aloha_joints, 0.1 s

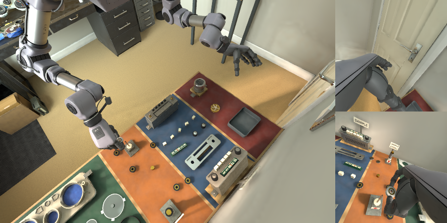R joints -33 34 126 10 -53 46, 341 -368 127, 6 17 -98, 95 -30 1, 13, tips 16 26 109, 22 64 110, 5 43 69, -11 41 61, -27 39 55. L joints -12 7 122 153 55 -76, 496 254 191, 79 -21 -58, -26 -97 -1, 96, tips 15 12 123, 26 -105 124, 5 -106 125, -16 -106 122, -40 -102 103. Torso joints 648. Base. Camera 681 -345 778, -41 28 -87, 67 73 -8
[-0.215, 0.122, 2.124, 2.664, 0.968, -1.334, 1.00, 0.015, 0.012, 0.123, 0.026, -0.105, 0.124, 0.005, -0.106, 0.125, -0.016, -0.106, 0.122, -0.040, -0.102, 0.103, -0.578, 0.594, 2.195, 0.179, -0.923, 0.809, 0.13, 0.016, 0.026, 0.109, 0.022, 0.064, 0.110, 0.005, 0.043, 0.069, -0.011, 0.041, 0.061, -0.027, 0.039, 0.055, 0.648, 0.000, 0.000, 0.000]

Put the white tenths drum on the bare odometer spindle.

[-0.215, 0.122, 2.124, 2.665, 0.967, -1.334, 1.00, 0.015, 0.012, 0.123, 0.026, -0.105, 0.124, 0.005, -0.106, 0.125, -0.016, -0.106, 0.122, -0.040, -0.102, 0.103, -0.545, 0.455, 2.180, 0.076, -0.977, 0.810, 0.10, 0.016, 0.028, 0.107, 0.022, 0.060, 0.108, 0.005, 0.043, 0.069, -0.011, 0.040, 0.062, -0.027, 0.039, 0.055, 0.648, 0.000, 0.000, 0.000]
